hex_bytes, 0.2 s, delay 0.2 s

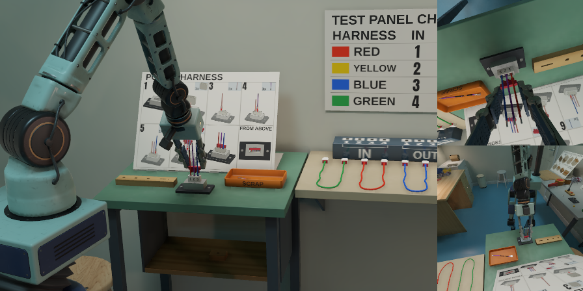R -95 616 1855, 14 83 54, -97 0 25, 33. Base. Camera 699, -1 30 95, 100 5 0

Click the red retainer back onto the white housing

83D7F58077EF81680ADBF800800800
